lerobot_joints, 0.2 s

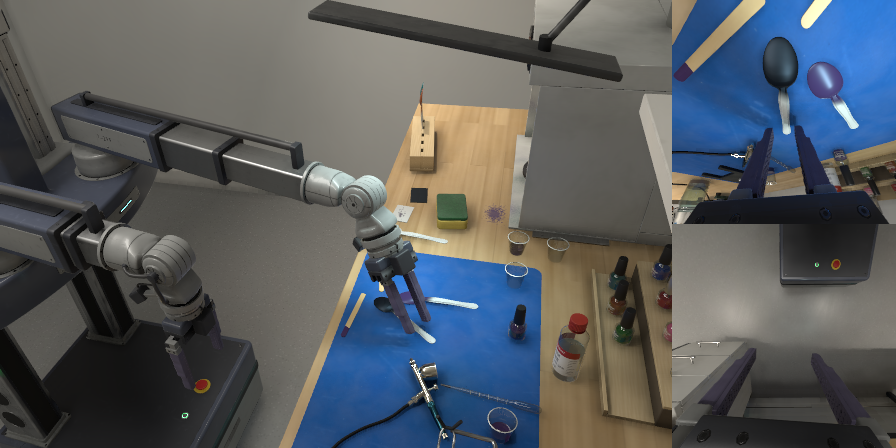R joints 7 2 30 0 -90 -1, 479 -222 776, 0 0 -100, 10 100 0, 80. L joints -15 135 164 11 -61 -21, 830 -74 810, 43 -29 -86, 54 84 -1, 30. Torso joints 525. Camera 941 -743 1544, -27 75 -60, 95 29 -7
{"right_j1.pos": 7.0, "right_j2.pos": 2.4, "right_j3.pos": 30.1, "right_j4.pos": 0.1, "right_j5.pos": -90.1, "right_j6.pos": -1.3, "right_grip.pos": 100, "left_j1.pos": -14.6, "left_j2.pos": 135.2, "left_j3.pos": 163.6, "left_j4.pos": 11.1, "left_j5.pos": -60.6, "left_j6.pos": -21.1, "left_grip.pos": 38, "t1.pos": 524.9}

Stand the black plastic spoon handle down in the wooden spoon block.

{"right_j1.pos": 7.0, "right_j2.pos": 2.4, "right_j3.pos": 30.1, "right_j4.pos": 0.1, "right_j5.pos": -90.1, "right_j6.pos": -1.3, "right_grip.pos": 100, "left_j1.pos": -14.1, "left_j2.pos": 131.2, "left_j3.pos": 159.4, "left_j4.pos": 9.6, "left_j5.pos": -64.6, "left_j6.pos": -21.5, "left_grip.pos": 38, "t1.pos": 524.9}
